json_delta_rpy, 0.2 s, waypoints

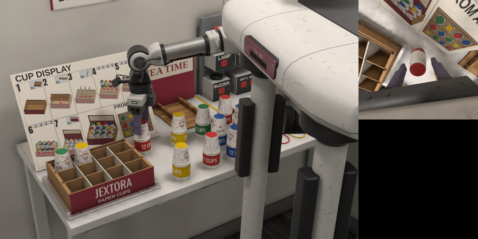R 663 308 96, 0 1 -100, 88 -47 0, 64. Base. Camera -751 534 869, 86 -21 -47, -25 -97 -1

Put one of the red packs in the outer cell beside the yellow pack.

{"arm": {"position": {"x": -0.2, "y": 0.1, "z": 0.2}, "grip": 0.36}, "base": {"forward": 0.1, "left": 0.0, "turn_left": 0.0}}
